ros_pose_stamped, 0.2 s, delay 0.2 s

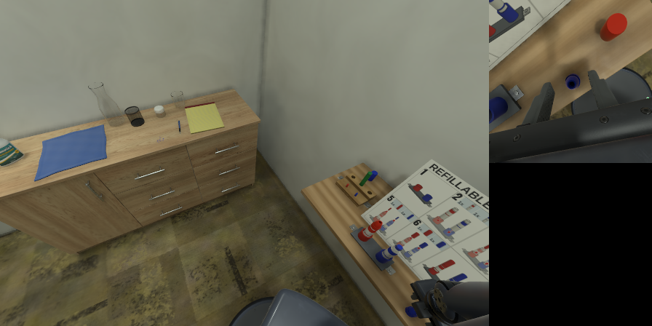R 334 -168 58, 20 -24 -95, -76 -65 0, 50. Base. Camera 4 198 732, 54 38 -75, 58 -81 0
pose: {position: {x: 0.3340, y: -0.1677, z: 0.0583}, orientation: {x: 0.897, y: -0.413, z: 0.144, w: 0.066}}
gripper: {position: 0.0504}
base: {forward: 0.0000, left: 0.0000, turn_left: 0.000}

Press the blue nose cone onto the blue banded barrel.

pose: {position: {x: 0.3340, y: -0.1674, z: 0.0266}, orientation: {x: 0.897, y: -0.413, z: 0.144, w: 0.067}}
base: {forward: 0.0001, left: 0.0002, turn_left: 0.000}
